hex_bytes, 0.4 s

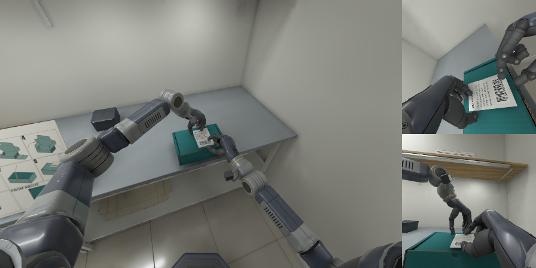R 38 488 433, -70 46 55, 9 -71 70, 9, tips 15 29 125, 16 63 125, 7 43 74, -10 40 66, -21 39 59. L -23 504 530, -7 100 3, -78 -4 -62, 37, tips 15 -21 124, 21 -73 126, 4 -73 126, -13 -73 122, -28 -75 109. Base. Camera 1396, 0 71 71, 100 0 0

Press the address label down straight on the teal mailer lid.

867769702800800800A698017127F98028FD80780080080080080080080080080084781A72B7FC7F082991C800800800800800800800800800800800800800800800800800800
